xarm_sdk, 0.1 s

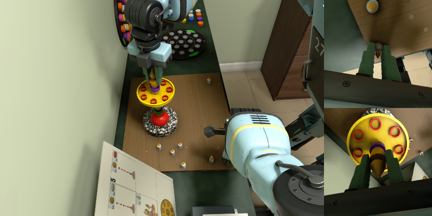R 577 -29 1061, 0 0 -100, -91 41 0, 26. L 341 142 852, 0 0 -100, -50 -87 0, 13. Base. Camera 498 485 1535, 8 -64 -77, -100 -3 -8
right.set_servo_cartesian([576.7, -29.0, 1060.6, 179.9, 0.0, -114.1])
right.set_gripper_position(197)
left.set_servo_cartesian([340.7, 142.3, 852.3, -179.8, 0.0, -29.9])
left.set_gripper_position(98)
base.move(0.0, 0.0, 0.0)

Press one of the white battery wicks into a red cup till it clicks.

right.set_servo_cartesian([576.8, -29.0, 1060.6, 179.9, 0.0, -114.1])
right.set_gripper_position(0)
left.set_servo_cartesian([340.7, 142.2, 852.0, -179.8, 0.0, -29.9])
left.set_gripper_position(0)
base.move(0.0, -0.2, 0.0)
